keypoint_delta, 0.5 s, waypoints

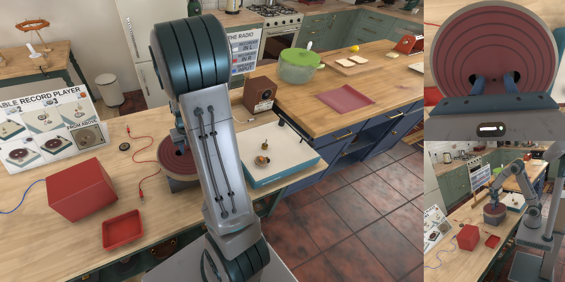R -92 592 502, 0 100 0, 92 0 40, 38. Base. Camera 735, 0 73 68, 100 0 0

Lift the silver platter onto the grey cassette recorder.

R500505500509500505491500497 B500500500
